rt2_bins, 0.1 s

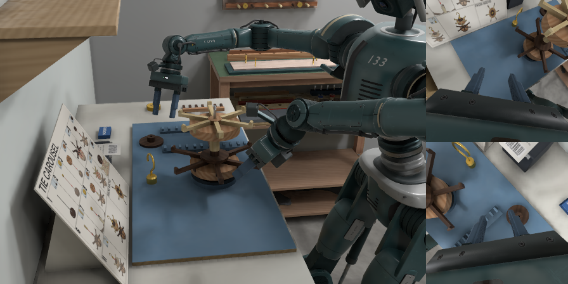R 557 -381 138, 24 30 -92, 80 -60 1, 48. L 446 113 196, 43 -47 -78, -74 -67 -1, 52. Base. Camera 759 1068 756, -22 -87 -44, -97 24 1

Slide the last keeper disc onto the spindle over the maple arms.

0 136 119 117 132 126 122 144 128 128 128 128 128 128 133 128 128 128
